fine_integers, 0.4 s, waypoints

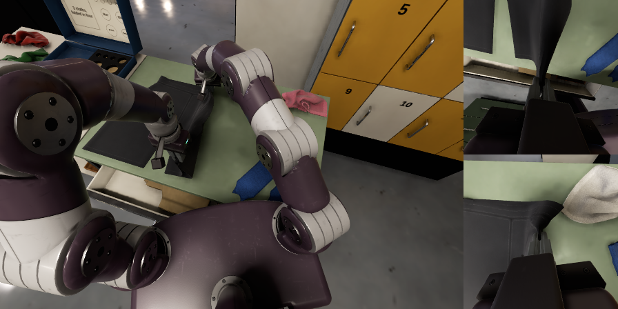R 658 -36 248, 41 -6 -91, -21 -98 -3, 4. L 323 98 313, 1 0 -100, -43 -90 0, 9. Base. Head -10 62. Camera 6 -11 874, 46 -8 -88, -17 -99 0
65794,-3647,24756,30388,-3402,6580,404,32332,9751,31272,30617,-6928,116,919,0,0,0,-1719,10805

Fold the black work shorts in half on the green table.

65734,-3938,24769,30407,-3429,6616,386,32238,9446,31339,30653,-6929,118,463,717,1421,0,-1715,10800
